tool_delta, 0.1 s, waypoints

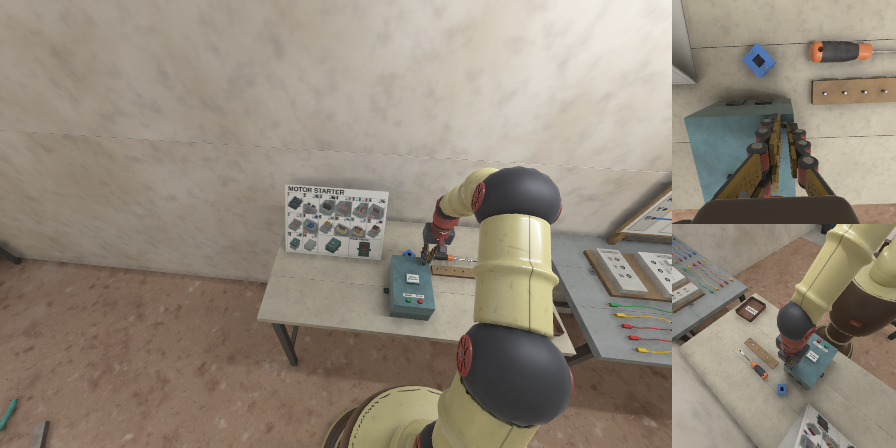R 346 848 576, -1 100 0, 99 1 -11, 7. Base. Camera 972, 0 75 66, 100 0 0

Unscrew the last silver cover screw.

R503505499499500390493 B500501500
